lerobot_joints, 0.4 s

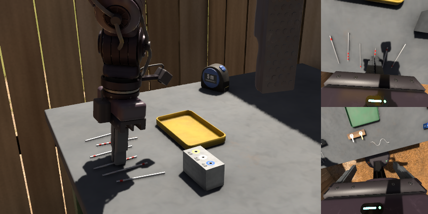R joints 160 11 -107 111 -56 63 -160, 306 34 312, 0 0 -100, 0 -100 0, 110. L joints -4 129 -45 113 -38 24 -58, 257 538 13, -10 -3 -99, 26 -97 0, 2. Torso joints 691. Camera 196 -97 382, 20 90 -40, 97 -23 -3
{"right_j1.pos": 160.4, "right_j2.pos": 11.0, "right_j3.pos": -106.7, "right_j4.pos": 110.6, "right_j5.pos": -55.8, "right_j6.pos": 63.1, "right_j7.pos": -160.5, "right_grip.pos": 100, "left_j1.pos": -3.6, "left_j2.pos": 129.3, "left_j3.pos": -44.6, "left_j4.pos": 113.0, "left_j5.pos": -38.3, "left_j6.pos": 23.9, "left_j7.pos": -58.3, "left_grip.pos": 2, "t1.pos": 690.7}

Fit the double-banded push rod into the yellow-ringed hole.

{"right_j1.pos": 160.4, "right_j2.pos": 11.1, "right_j3.pos": -106.7, "right_j4.pos": 110.7, "right_j5.pos": -55.8, "right_j6.pos": 63.0, "right_j7.pos": -160.4, "right_grip.pos": 100, "left_j1.pos": 3.8, "left_j2.pos": 133.5, "left_j3.pos": -49.6, "left_j4.pos": 115.9, "left_j5.pos": -34.2, "left_j6.pos": 26.9, "left_j7.pos": -62.4, "left_grip.pos": 0, "t1.pos": 690.8}
